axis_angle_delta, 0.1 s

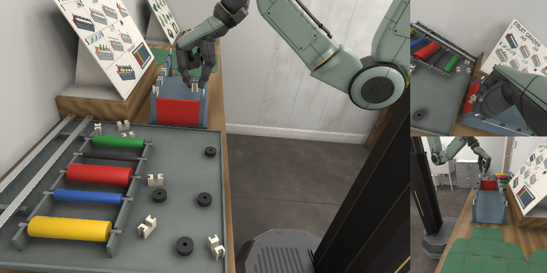R 492 -116 1017, -6 2 -100, 98 -21 -7, 0, tips 20 41 148, 22 68 150, 8 53 77, -13 51 68. Base. Camera 485 516 1268, -4 -83 -55, -100 0 8

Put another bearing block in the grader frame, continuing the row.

position: 2.2 -5.7 0.2; rotation: -0.22 -0.51 0.83 1.8; gripper: 0.0; thumb: 0.2 1.2 -0.3; index: 0.2 -1.2 -0.4; middle: 0.0 0.0 0.0; ring: 0.0 0.1 -0.1
base: 0.0 0.0 0.0
